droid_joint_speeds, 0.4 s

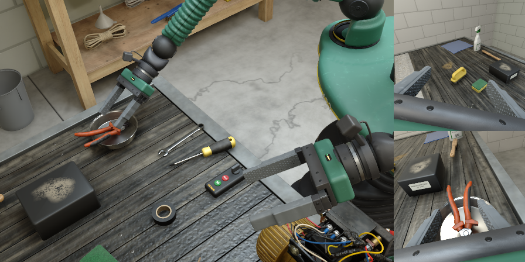R joints 32 75 24 69 80 27 46, 757 -248 803, 73 43 -52, 51 -86 0, 72. L joints 39 -5 -3 147 116 48 19, 479 335 1102, 94 -5 -33, -15 -95 -28, 110. Torso joints 598. Base. Camera 599 755 1701, -6 -70 -71, -98 17 -8

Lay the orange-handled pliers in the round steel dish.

[0.26, -0.50, 0.02, 0.60, 0.12, 0.07, -0.13, 0.00, 0.00, 0.01, 0.00, 0.00, 0.02, 0.00, -0.01, 0.00, 0.002, 0.000, 0.000, 0.000]
